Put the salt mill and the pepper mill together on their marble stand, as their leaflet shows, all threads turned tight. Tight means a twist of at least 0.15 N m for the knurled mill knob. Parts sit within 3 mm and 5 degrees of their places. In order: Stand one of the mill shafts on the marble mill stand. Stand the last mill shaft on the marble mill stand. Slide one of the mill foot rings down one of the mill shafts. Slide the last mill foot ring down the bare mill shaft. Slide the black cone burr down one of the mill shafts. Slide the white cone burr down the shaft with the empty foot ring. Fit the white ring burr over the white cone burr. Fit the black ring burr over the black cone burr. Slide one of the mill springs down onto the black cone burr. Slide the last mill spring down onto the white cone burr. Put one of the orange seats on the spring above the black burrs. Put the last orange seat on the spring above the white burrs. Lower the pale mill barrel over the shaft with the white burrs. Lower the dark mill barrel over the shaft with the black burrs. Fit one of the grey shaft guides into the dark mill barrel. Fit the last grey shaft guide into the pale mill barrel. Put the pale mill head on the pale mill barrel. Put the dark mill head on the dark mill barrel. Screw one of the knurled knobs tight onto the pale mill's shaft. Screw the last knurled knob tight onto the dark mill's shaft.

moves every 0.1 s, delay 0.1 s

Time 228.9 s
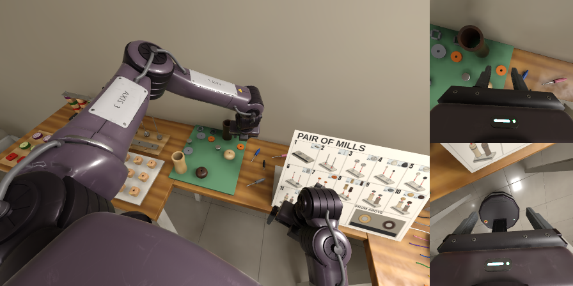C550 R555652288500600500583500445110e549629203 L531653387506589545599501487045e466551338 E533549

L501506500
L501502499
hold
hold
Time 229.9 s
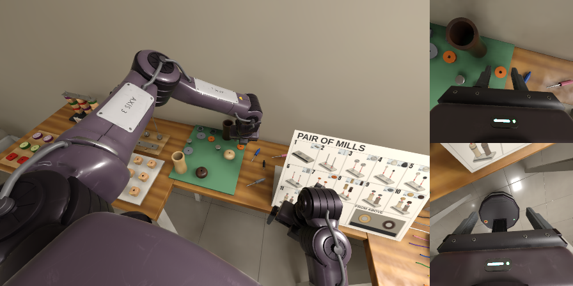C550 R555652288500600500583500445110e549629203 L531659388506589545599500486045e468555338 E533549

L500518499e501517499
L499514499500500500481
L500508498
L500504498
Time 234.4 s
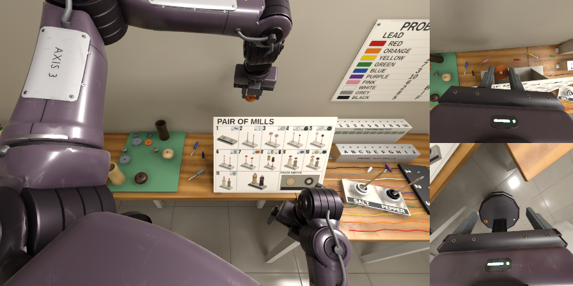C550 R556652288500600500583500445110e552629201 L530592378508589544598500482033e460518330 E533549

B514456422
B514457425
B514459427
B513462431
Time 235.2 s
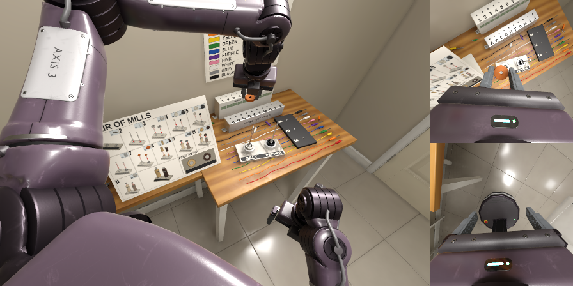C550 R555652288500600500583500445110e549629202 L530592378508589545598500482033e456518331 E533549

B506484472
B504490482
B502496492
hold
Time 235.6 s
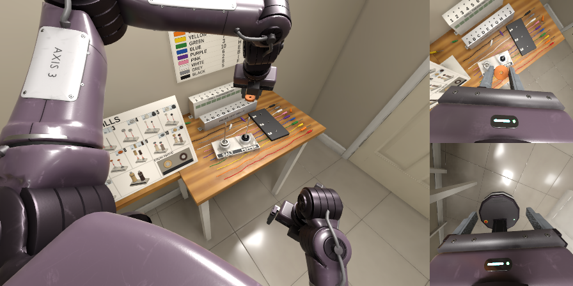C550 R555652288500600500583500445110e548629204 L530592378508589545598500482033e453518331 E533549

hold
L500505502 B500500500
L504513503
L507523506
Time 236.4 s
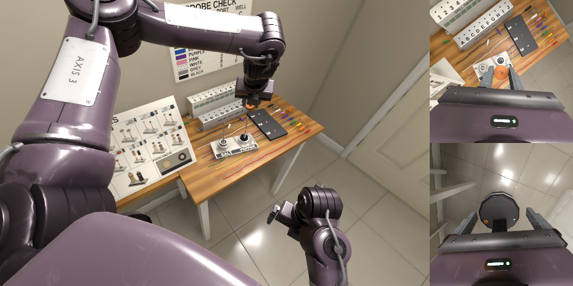C550 R556652288500600500583500445110e549629204 L533609385508589544598500482033e460527335 E533549

L506531509
L504522506500501500500e508519505
L503515503
L501509501
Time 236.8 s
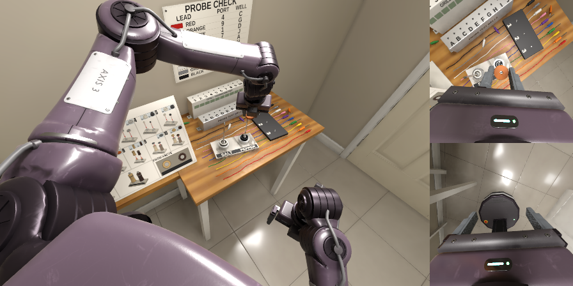C550 R555652288500600500583500445110e549629203 L536622389509589544598500480033e463535337 E533549

L501504500
hold
hold
hold
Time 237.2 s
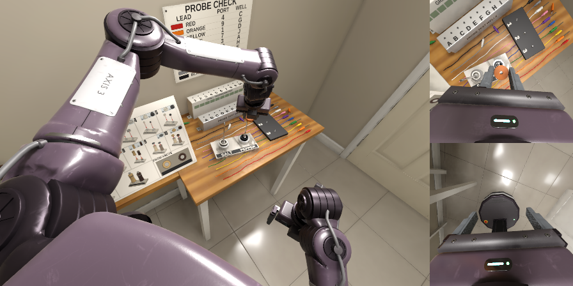C550 R555652288500600500583500445110e549629203 L536624389509589544598500480033e464536337 E533549

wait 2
L500499499
L499500501
L499500503
L499500504
L499500503
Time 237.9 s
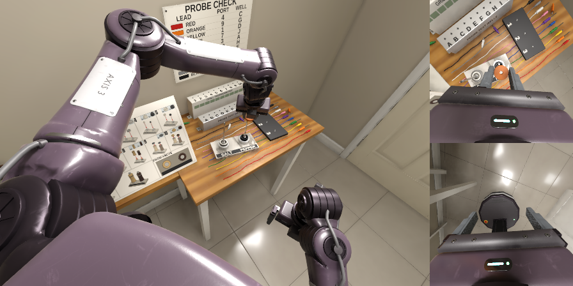C550 R555652288500600500583500445110e549629203 L536625391509589544598500480033e464536337 E533549

L499500503
L499500503501500500500
L499501503
L499501503
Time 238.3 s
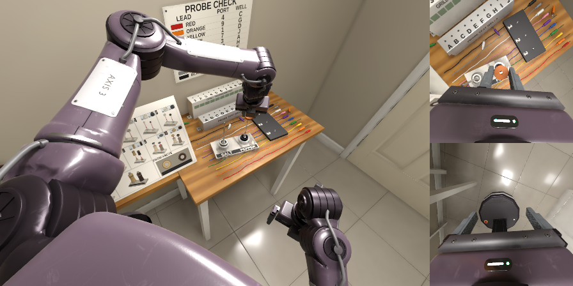C550 R555652288500600500583500445110e549629203 L536625393509589545598500480033e464537337 E533549

L499500503
L500500503
L500501502
L500502501
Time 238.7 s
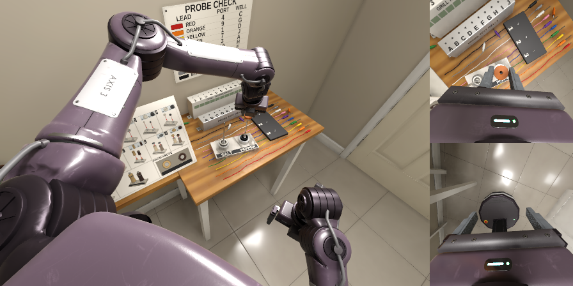C550 R555652288500600500583500445110e549629203 L535626395509589545598500480033e465537337 E533549

L500503500
L500504499
L499503499
L499502499
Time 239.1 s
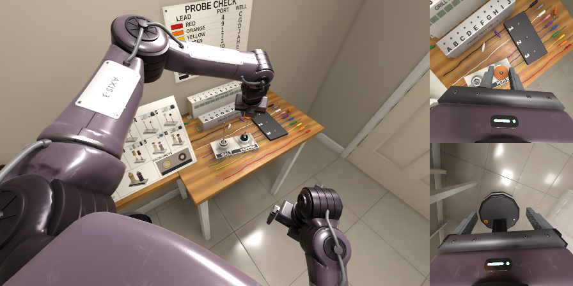C550 R555652288500600500583500445110e549629203 L535628395509589545598500480033e465538337 E533549

hold
hold
hold
L500505498
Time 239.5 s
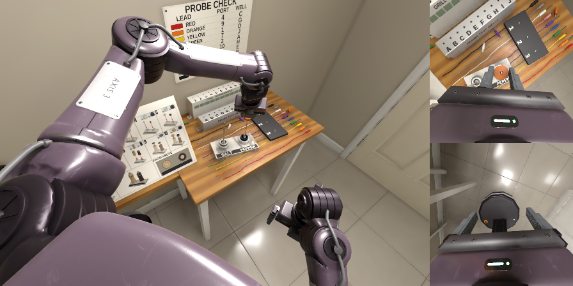C550 R555652288500600500583500445110e549629203 L535629396509589545598500480033e465539337 E533549

L500513498
L500525498
L501533499
L501537499e507529502
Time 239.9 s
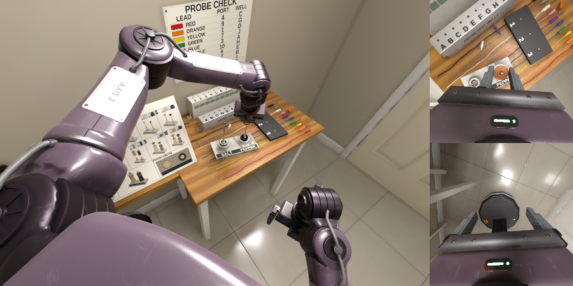C550 R555652288500600500583500445110e549629203 L535639395509589545598500480033e467544338 E533549

L500534498
L499527498
L500518498
L500510498
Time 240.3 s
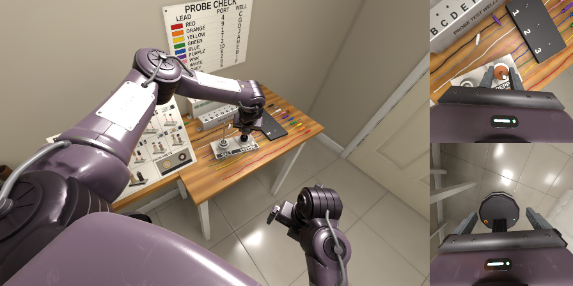C550 R555652288500600500583500445110e549629203 L535652395509589545598500480033e469553338 E533549

L500505498500499500510
L500502499
L500500499500500500500
hold
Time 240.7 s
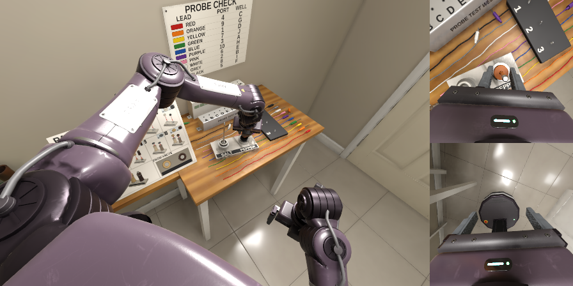C550 R555652288500600500583500445110e549629203 L535654395509589545598500481043e470554338 E533549

hold
hold
L499493495
L498487490
L496478484500501500500
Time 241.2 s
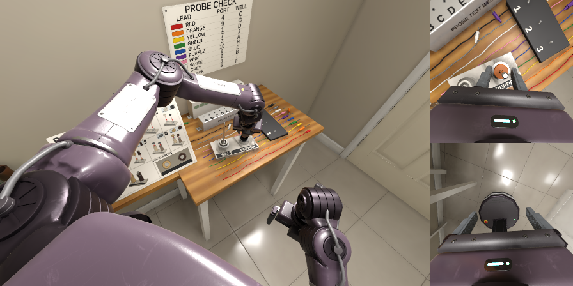C550 R555652288500600500583500445110e549629203 L535651393509589545598500481043e468552338 E533549

L493469479500503500500
L488462480500506500500
L484458484500510500500
L482455488500513500500e465475496
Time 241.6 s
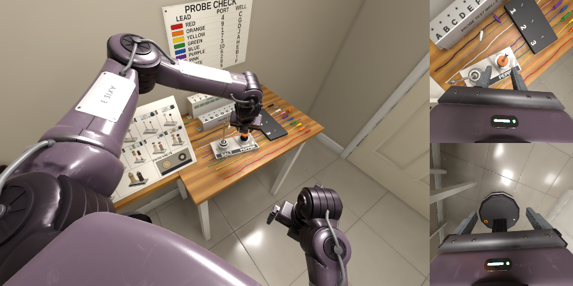C550 R555652288500600500583500445110e549629203 L530635386513589544596500472043e455543339 E533549

L481455489499514501500e464477493
L481456489499515501500e463482491
L481456490500515500500e463485489
L481455490500514500500e465487487
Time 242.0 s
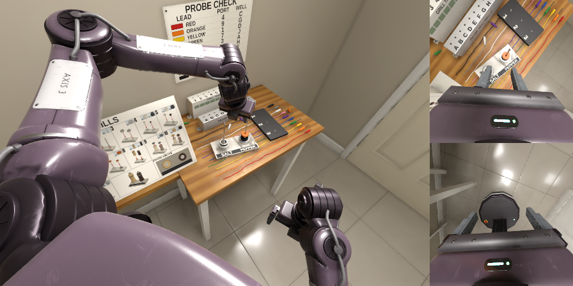C550 R556652288500600500583500445110e549629203 L522616382523589540587500451043e437534335 E533549

L481455489500514500500
L483460490500513500500
L486466491499511501500
L490474493499509501500
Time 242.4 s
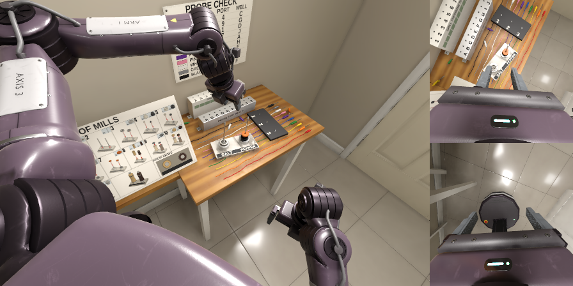C550 R556651288500600500583500445110e550629204 L514598378530589535576500435043e425531329 E533549

L494482495500506500500
L496489497500503500500
L497493498500502501500
L499496498
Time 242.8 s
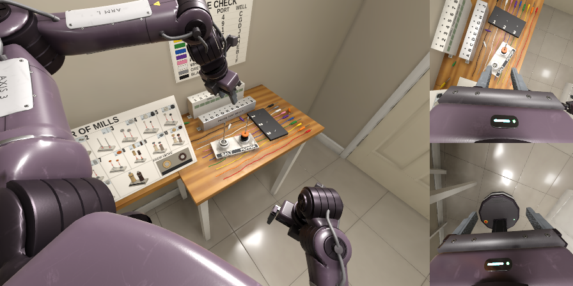C550 R556652288500600500583500445110e550629204 L512593377532589533572500430043e421531327 E533549

hold
hold
hold
B499501502
B498505510
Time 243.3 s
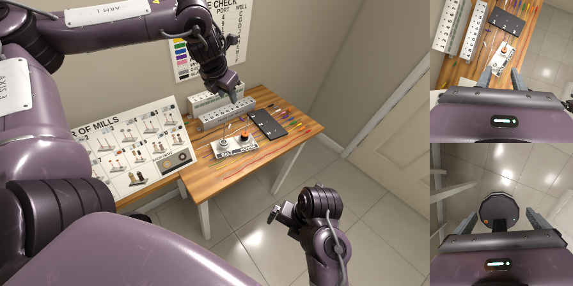C550 R556652288500600500583500445110e549629204 L512593377531589532572500430043e421530327 E533549

B495511521
L497499499500500499500 B492518532
B489523542
B487528551
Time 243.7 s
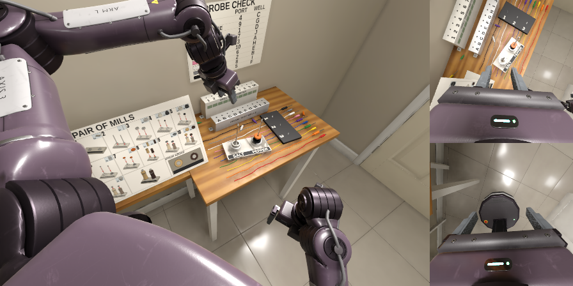C550 R555652288500600500583500445110e548629203 L511593377532589533572500430043e420531327 E533549

B485531559
B483535565
B481537571
B480539575
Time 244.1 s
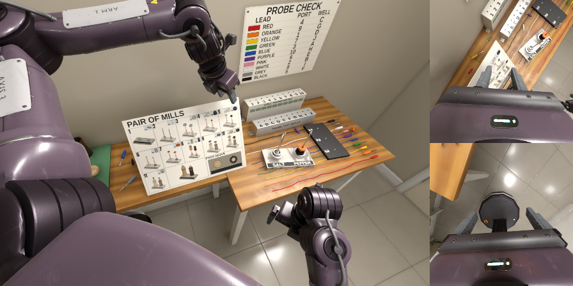C550 R555652288500600500583500445110e549629203 L512593377532589532572500430043e420531327 E533549

B480540577
B479541577
B479540576
B480539574
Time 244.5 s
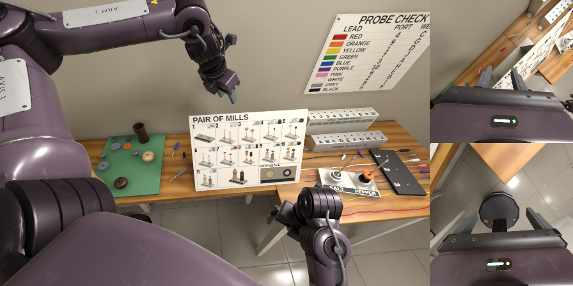C550 R556651288500600500583500445110e550629203 L512593376532589532572499430043e421531326 E533549

B482537570
B484534564
B485530557
B488525548
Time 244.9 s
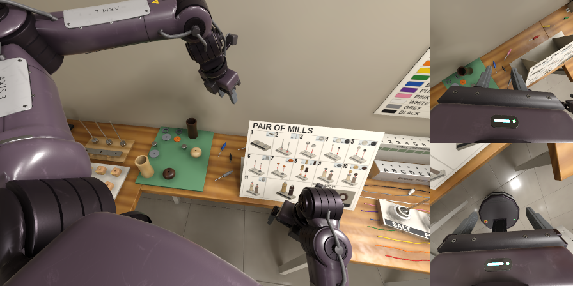C550 R556651288500600500583500445110e550629203 L513593377532589532571499430043e422531327 E533549

B490521539
B493516529
B496510519
B498504508
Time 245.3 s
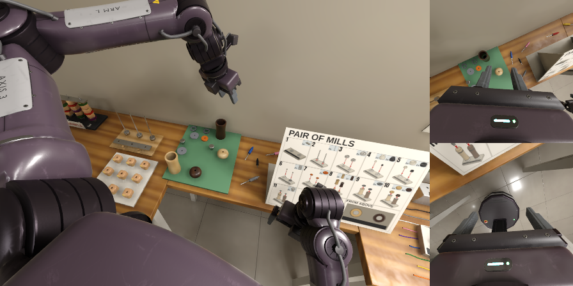C550 R557651288500600500583500445110e551629203 L513593377532589532571499430043e423530327 E533549

hold
hold
hold
hold
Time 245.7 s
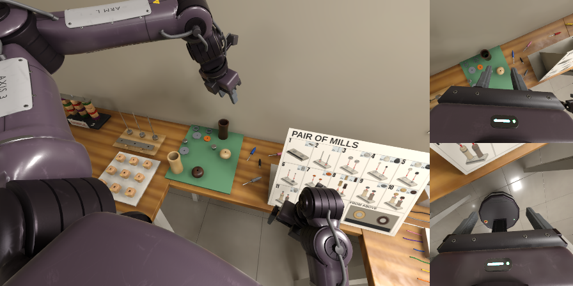C550 R556652288500600500583500445110e549629204 L512593377532589532571500430043e421531327 E533549

hold
hold
hold
hold
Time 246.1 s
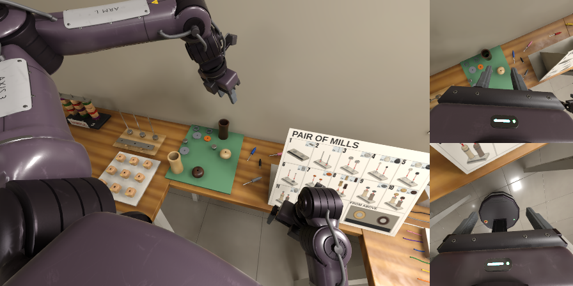C550 R556651288500600500583500445110e550629204 L512593377532589532572500430043e421531327 E533549

L499505500
L495512503500501500500
L491523508500502500500
L489532511500503500500
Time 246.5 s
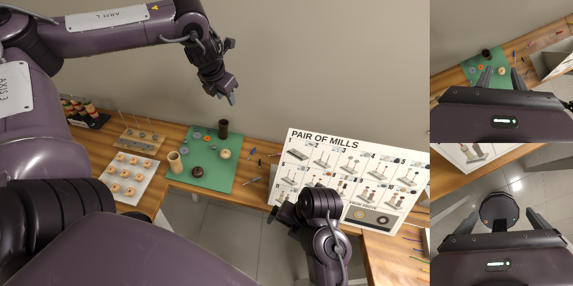C550 R556652288500600500583500445110e549629204 L510598379532589532570500429043e420533328 E533549

L488539513500503500500
L487542514501503500500
L486543515501504500500
L486543515500504500500e501511503
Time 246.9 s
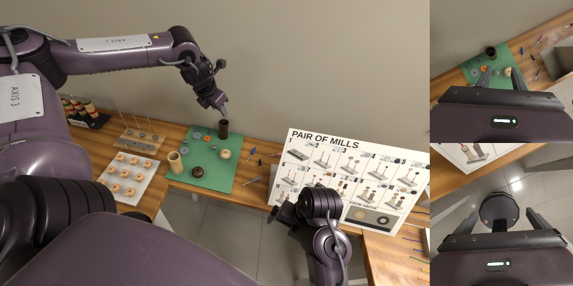C550 R556651288500600500583500445110e550629203 L504617386534589530566500425043e418541328 E533549

L486543514500503500500e501513503
L486543514501503500500e502519504
L485543515501503500500e505517505
L486542515500504500500
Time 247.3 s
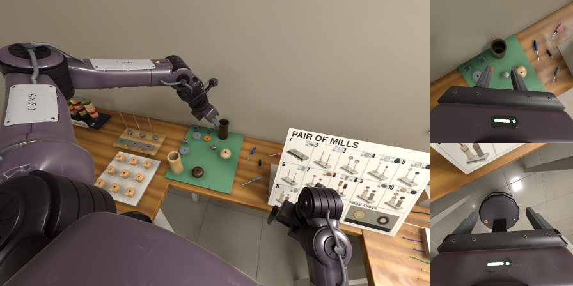C550 R556651288500600500583500445110e550629203 L498637393535589528563500422043e419547330 E533549

L488538513500504500500
L490532511e509517506
L492523508501501500500
L494516504501502500500
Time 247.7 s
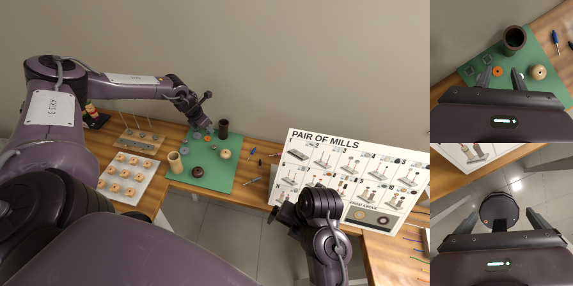C550 R556651288500600500583500445110e550629203 L493652399536589527560500420043e422553331 E533549

L497509502
L498505501
hold
hold
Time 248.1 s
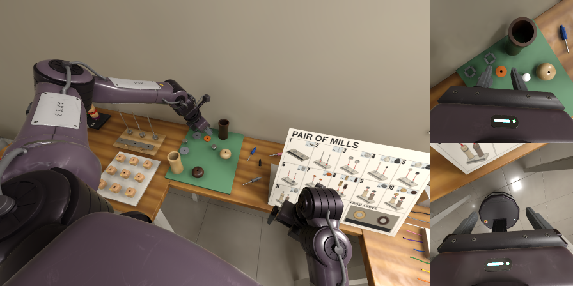C550 R556652288500600500583500445110e550629203 L492655400536589527558501419043e423555332 E533549

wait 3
L501504498
L502510498
L502517498
L502520499500500499500
